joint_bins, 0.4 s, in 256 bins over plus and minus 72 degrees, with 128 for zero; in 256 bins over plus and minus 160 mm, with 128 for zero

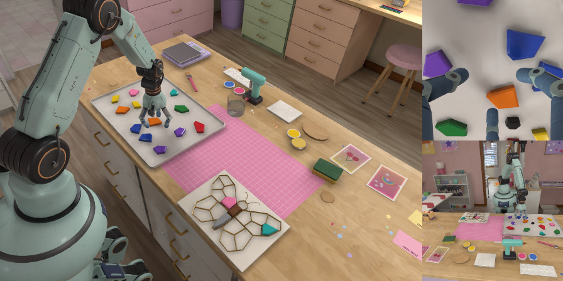R joints -23 35 107 -7 30 -82, 421 189 54, 0 0 -100, -35 94 0, 70, tips 0 -44 146, 37 21 146, -37 21 146. Torso joints 270. Base. Camera -37 -645 891, 47 52 -71, 75 -66 2

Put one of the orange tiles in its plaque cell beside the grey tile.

122 135 118 127 133 154 127 128 128 128 128 128 128 128 128 128 128 128 128 128
